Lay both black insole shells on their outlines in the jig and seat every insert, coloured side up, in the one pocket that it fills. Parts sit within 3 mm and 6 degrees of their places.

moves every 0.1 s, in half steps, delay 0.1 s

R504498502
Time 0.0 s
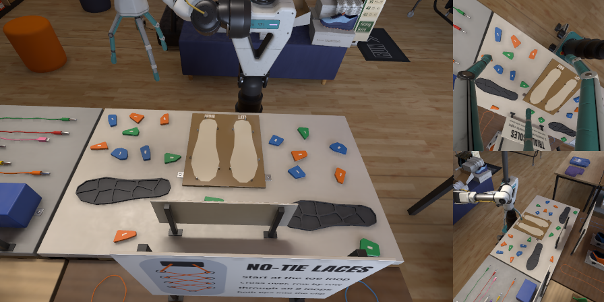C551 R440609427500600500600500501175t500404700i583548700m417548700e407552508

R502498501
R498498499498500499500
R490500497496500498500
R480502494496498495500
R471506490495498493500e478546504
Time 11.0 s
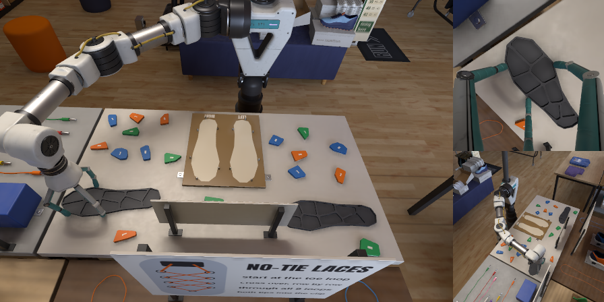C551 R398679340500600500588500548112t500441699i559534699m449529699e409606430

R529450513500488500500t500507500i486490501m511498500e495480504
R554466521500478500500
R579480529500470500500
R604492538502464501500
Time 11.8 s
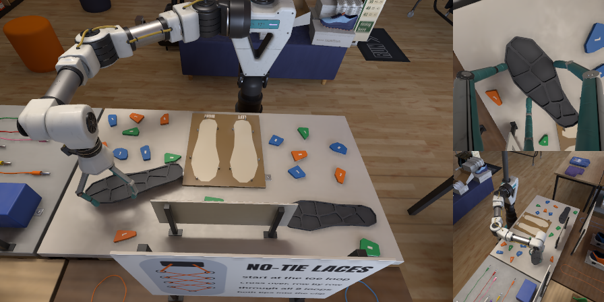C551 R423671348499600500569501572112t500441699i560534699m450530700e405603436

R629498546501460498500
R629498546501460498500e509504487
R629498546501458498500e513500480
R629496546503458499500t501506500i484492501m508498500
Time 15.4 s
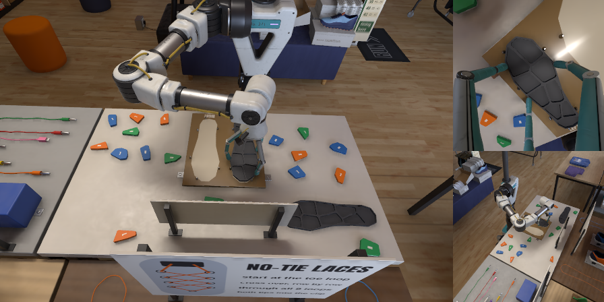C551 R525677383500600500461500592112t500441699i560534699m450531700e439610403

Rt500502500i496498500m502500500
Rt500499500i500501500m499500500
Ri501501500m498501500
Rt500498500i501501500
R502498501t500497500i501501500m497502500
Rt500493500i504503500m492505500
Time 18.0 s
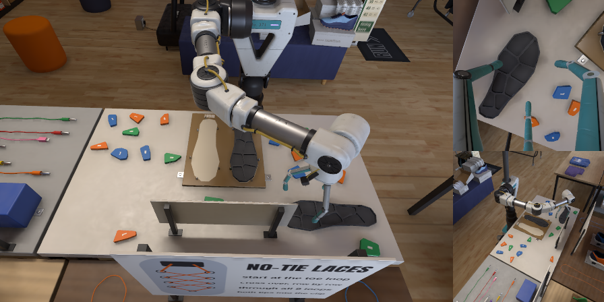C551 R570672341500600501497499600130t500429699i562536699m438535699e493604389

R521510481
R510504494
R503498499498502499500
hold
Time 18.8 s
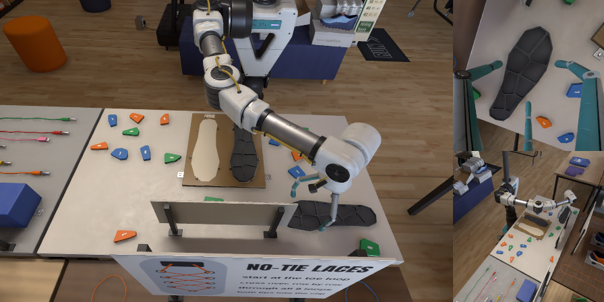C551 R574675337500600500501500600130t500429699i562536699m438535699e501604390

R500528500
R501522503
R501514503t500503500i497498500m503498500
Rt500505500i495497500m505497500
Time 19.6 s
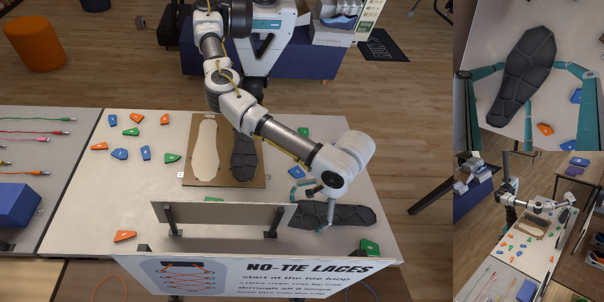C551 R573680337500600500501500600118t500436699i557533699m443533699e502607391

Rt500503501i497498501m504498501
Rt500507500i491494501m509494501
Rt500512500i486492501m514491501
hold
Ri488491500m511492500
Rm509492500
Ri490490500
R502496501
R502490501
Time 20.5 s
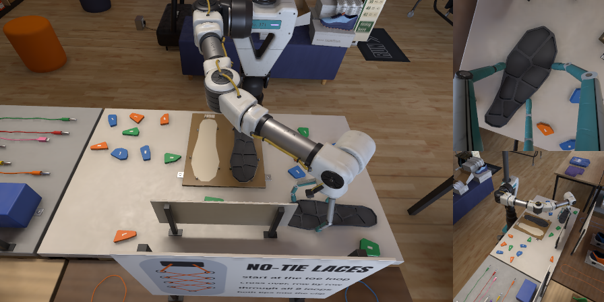C551 R573680337500600500501500600113t500437699i554533699m447532699e502607391

R502482501i491489500m507492500
R502476505
R493474510
R480476517500498500500i492489500m506492500
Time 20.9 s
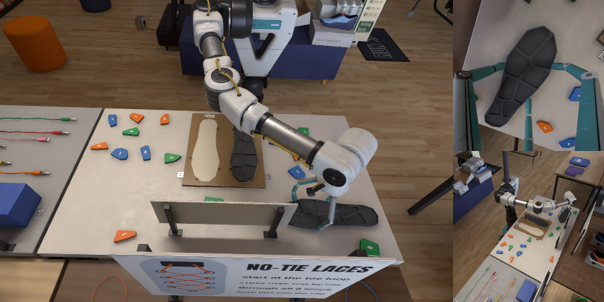C551 R574677337500600500501500600113t500436699i554533699m448531699e501606390

R454484528500488500500
R433490542500476500500
R412490554500464500500
R399484561500454500500i493489500m505493500
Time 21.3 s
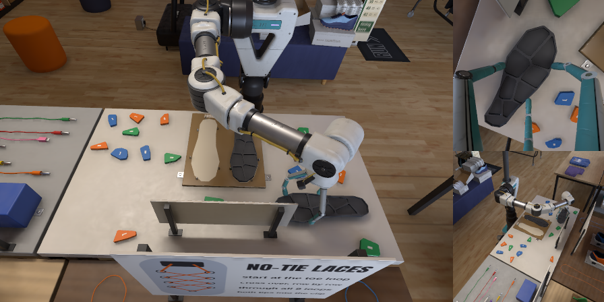C551 R565675342500600499492501600113t500436699i554532699m447531699e491605389

R392476566502448501500
R391474568502444501500
R392478570502444501500
R393488569502444501500
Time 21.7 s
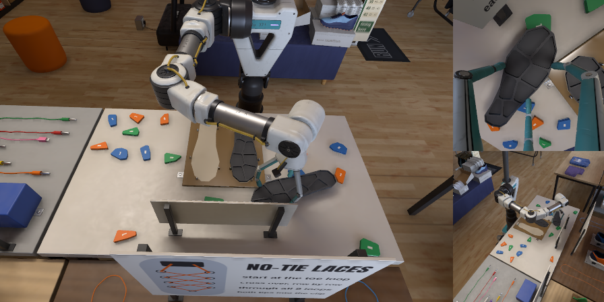C551 R545672354500600499461501592113t500436699i555532699m447531699e467604391

R391494568502444501500
R392498566504444502500m504492500
R390498565504444502500
R390498565502444501500
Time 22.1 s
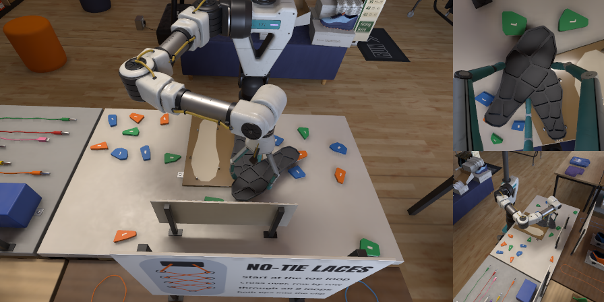C551 R525671366500600499431501573113t500436699i554532699m447530699e446605399

R390498565502444501500
R390498565502444501500
R390498565502444501500
R393498564502444501500
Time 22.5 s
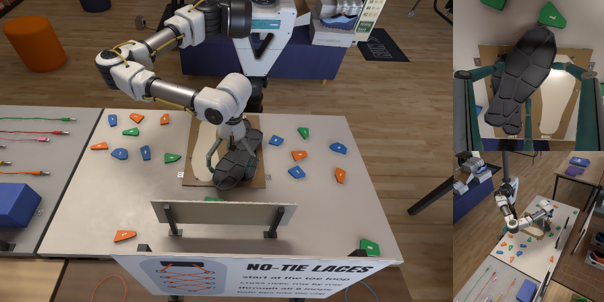C551 R505671377501600499411501545113t500436699i554532699m447530699e426605411

R400500559502446501500
R413504552502448501500
R435504539502460501500
R459504526502472501500
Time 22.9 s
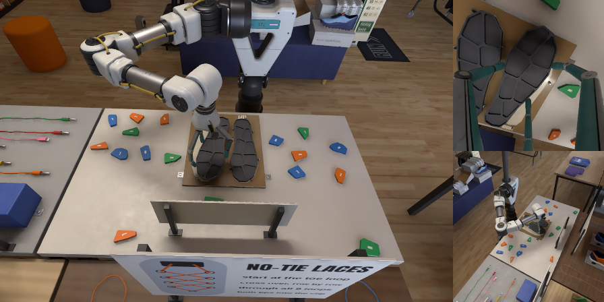C551 R487672387501600499401501513113t500436699i554532699m447530699e410605428

R481502515502484501500
hold
hold
hold
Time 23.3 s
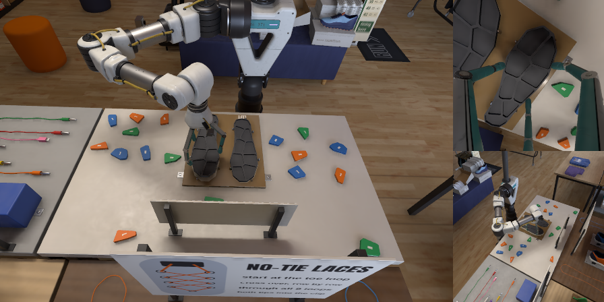C551 R483672389501600500400501503113t500436699i554532699m447530699e406605433

hold
hold
R502496501
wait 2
R501498498500498500500
R500498496500494500500
hold
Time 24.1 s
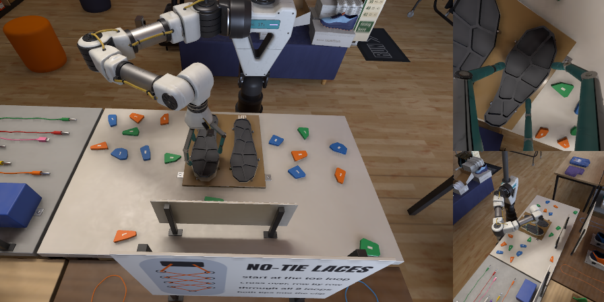C551 R483672389500600500400500502113t500436699i554532699m447530699e406605433

hold
R501502503
R501508503e497496505
R501512503
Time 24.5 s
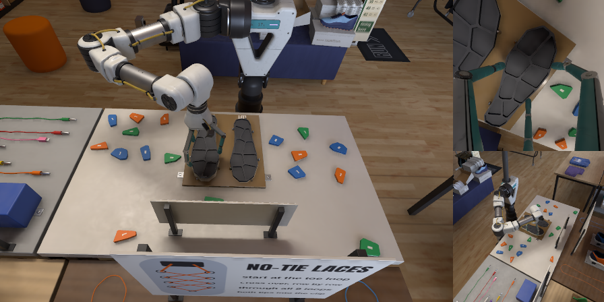C551 R483673389501600500400501500113t500436699i554532699m447530699e406605433

R502512501
R504512502
R504510502m503493500
R504510502
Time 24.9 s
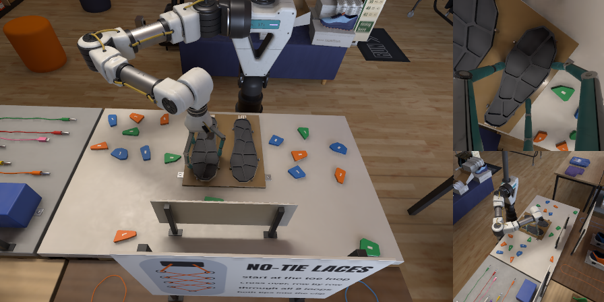C551 R483676388500600500400500500113t500436699i554532699m447530699e406605433

R501508503
R501506503
Rt500509500i494492500m502495500
Rt500503500i498497500m501498500
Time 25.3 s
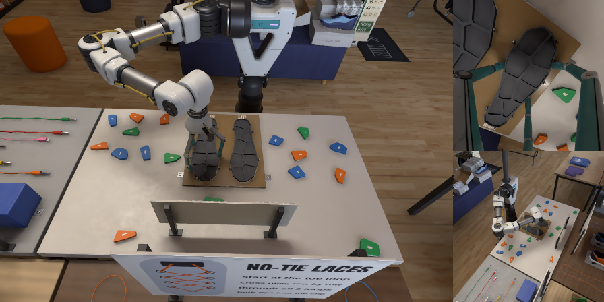C551 R483677389500600500400500500113t500435699i554532699m447530699e406606434

Rt500499500i501500500m499500500
Ri501501500m499501500
Rt500499500i502501500m498501500
Rt500499500i503502500m497502500
Rt500495500i506503500m493504500
Ri507504500m491505500
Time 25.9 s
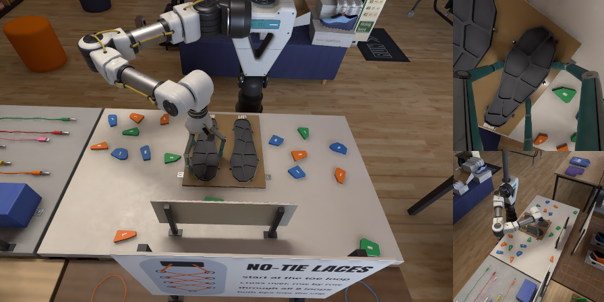C551 R483677389500600500400500500117t500433699i555533699m445531699e406606433

Rt500498500i506503500m493505500
Ri504502501m496503500
R502496501i503501501m500501500
R502486501t500501501m502499500
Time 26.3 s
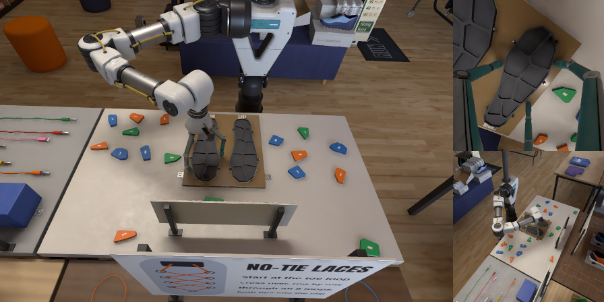C551 R483677389500600500400500500131t500429699i562536699m437537699e406606434

R500472500500500500500t500505501i499499500
R489462503t500510500i492495500m507496500
R474460507500502500500t500511500i491495500m511494500
R444472512500504500500t500512500i490495500m511494500
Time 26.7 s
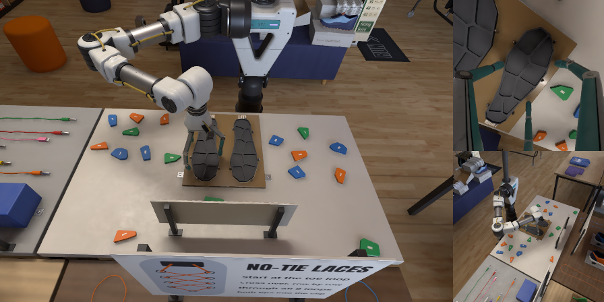C551 R482674388500600500400500500124t500435700i561535700m440535699e406605434

R414484514500506500500t500512500i490494500m511494500
R385494518500508500500t500512500i490494500m511494500
R368498520500508500500t500512500i490494500m510494500
R358500522499508502500t500512500i490494500m510494500
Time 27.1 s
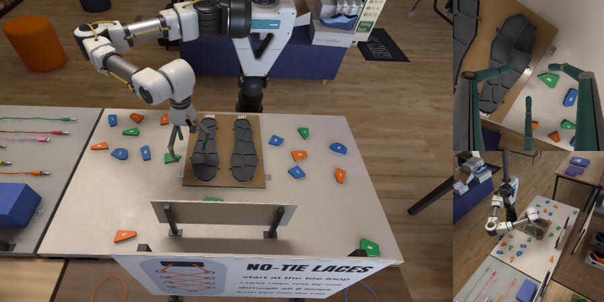C551 R468670390501600500400501504091t500451700i547527700m455526699e399603447

R358502522499508502500t500512500i490494500m510494500
R370508521499508502500t500511500i490494500m510494500
R387512518500508500500t500505500i489494500m510494500
R417516513502508501500t500503500i495497500m504497500
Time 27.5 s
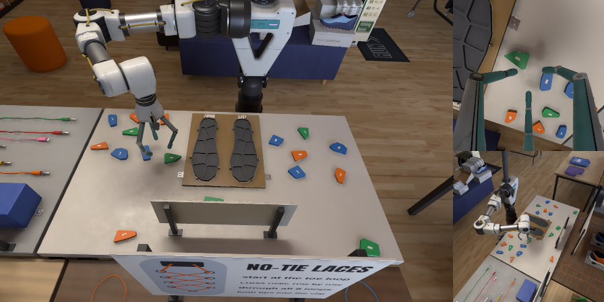C551 R443671394501600500400501509061t500467700i534520700m468519699e392601468

R445512510i495497500m503498500
R475508505t500505499i496498499m504498499
R492502503t500509498i490494497m510494498
R499498502499500502500t500499500i499500500m500500501
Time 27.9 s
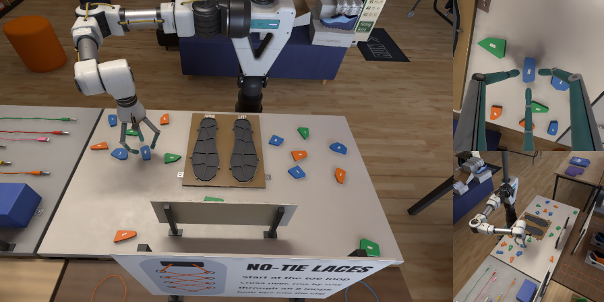C551 R430674396501600500401501512047t500471699i527515700m474515699e391601475

Ri502501501m497502501
Rt500495501
R504498502
R504504500
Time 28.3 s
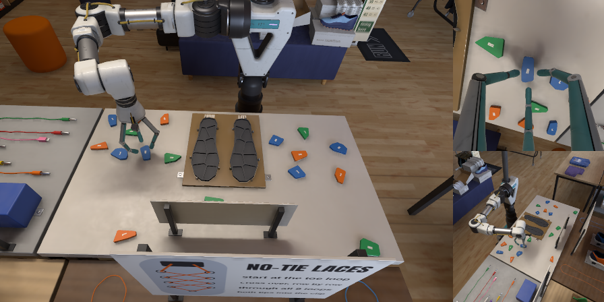C551 R430674396500600500401500512046t500470699i525514699m475515700e391601476

R506512501
R504520500
R504522502
R502518501
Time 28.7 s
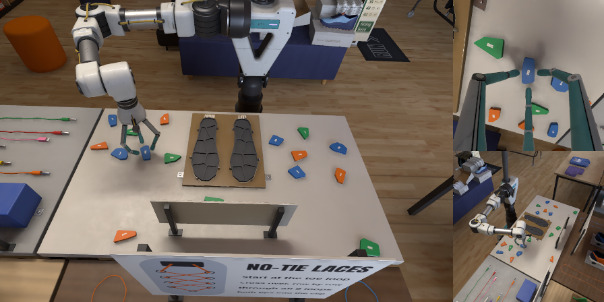C551 R431676396500600500401500512046t500470699i525515699m474515699e391601475

R501512503
hold
hold
hold
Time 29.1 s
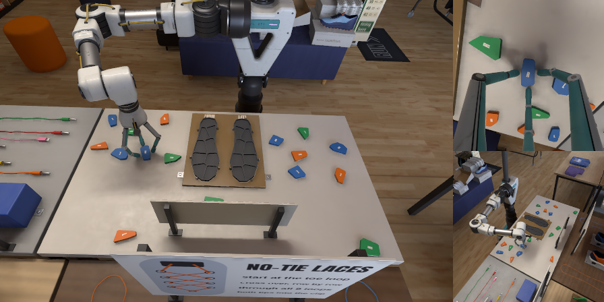C551 R430679396500600500401500512046t500470699i525515699m474515699e391601475

Rt500505500i496498500m504497500
hold
Rt500505500i496498500m504497500
Rt500505500i496498500m504498500
Rt500505500i496497500m504498500
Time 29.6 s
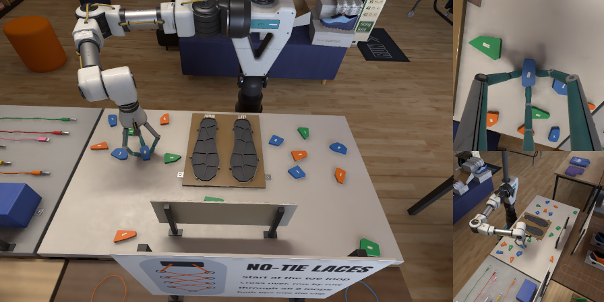C551 R430679396500600500401500512037t500476699i521513700m478512700e391601475

Rt500501499i498498499m502499499
Rt500503499i494496498m506497498
Rm505497498
R504488502t500504499i495497499
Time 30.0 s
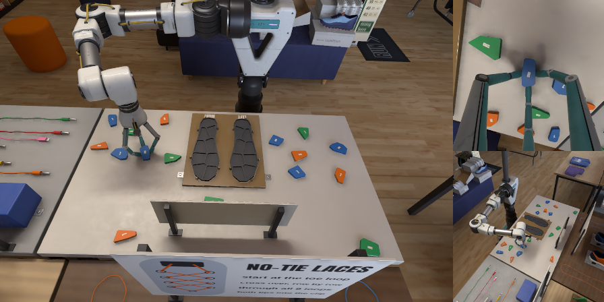C551 R430679395500600500401500512034t500477699i520512699m480512699e391601475

R504470502
R510454503
R518446505500502500500i495497498
R541456508500504500500
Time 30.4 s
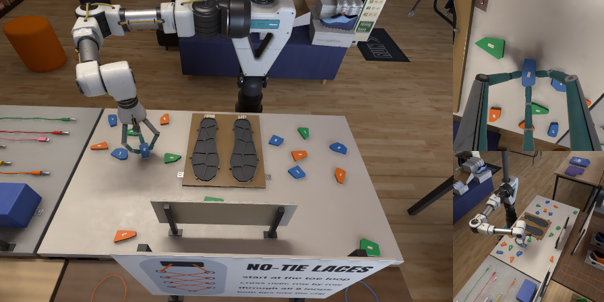C551 R431674396500600500401500512034t500477699i520512700m480512699e391601475

R570472509502508501500
R598488514504508505500
R620496516505510507500e513504421
R630498517507510508500
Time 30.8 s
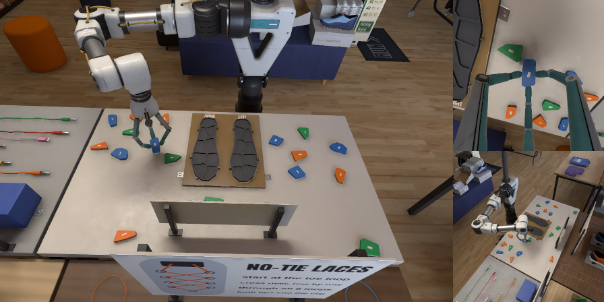C551 R444670397499600501401499517034t500477699i520512699m480511699e392601470

R635496518509510509500
R636498520509510509500
R636498520509510509500
R629500519505510507500
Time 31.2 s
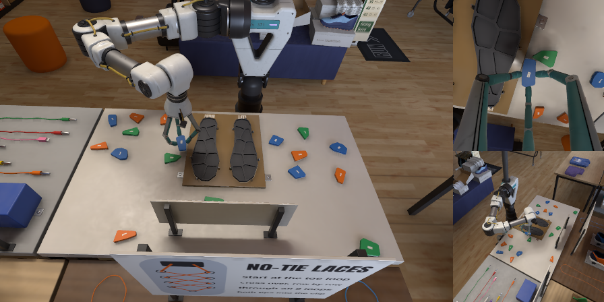C551 R467670401493600506403492523034t500477699i520512699m480511699e398602449

R619502518504510505500
R596504515503508504500e557506419
R568502512502506501500
R541500508500504500500
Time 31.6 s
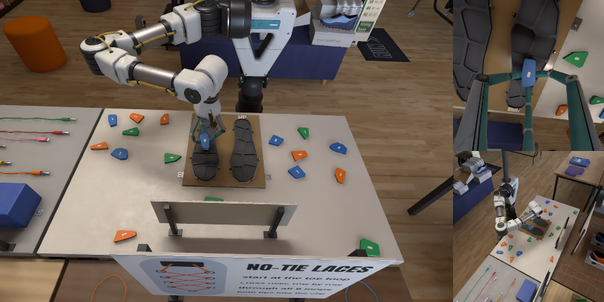C551 R487671403490599509405488528034t500477699i520512699m480511699e410605428

hold
hold
hold
R501504503i496496499m504497499
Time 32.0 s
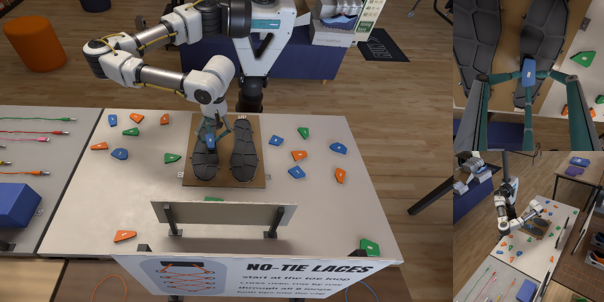C551 R490671404490599510405488529034t500477699i520512699m480511699e413605424

R502510501500502500500
R504512502
R504512502
R504510500
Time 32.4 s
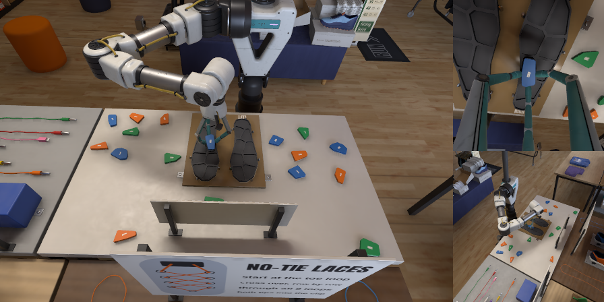C551 R490673404490599510405488530034t500477699i521512699m480511699e413605424

R504506500
R505502498
R505500498t500503499i497497499m503498499
Rt500501500i499499500m501499500
